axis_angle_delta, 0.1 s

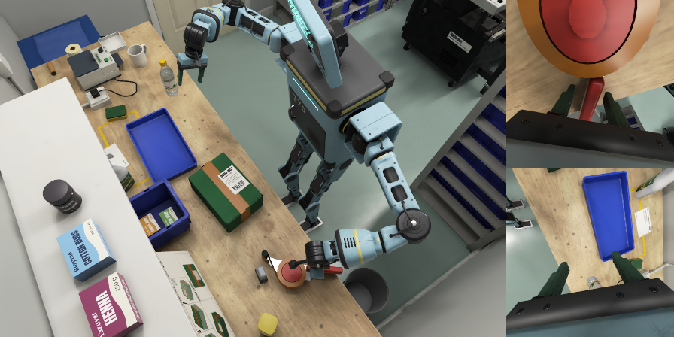R 432 -363 279, 34 9 -94, 94 0 34, 80. L 329 507 30, -13 8 -99, -55 -84 1, 52. Base. Camera 669 691 1398, -21 -44 -87, -88 47 -2

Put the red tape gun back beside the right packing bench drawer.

right position: 0.0 0.0 0.0
left position: 0.0 0.0 -1.2; rotation: 0.07 -0.99 -0.09 0.2
base: 0.0 0.0 0.0
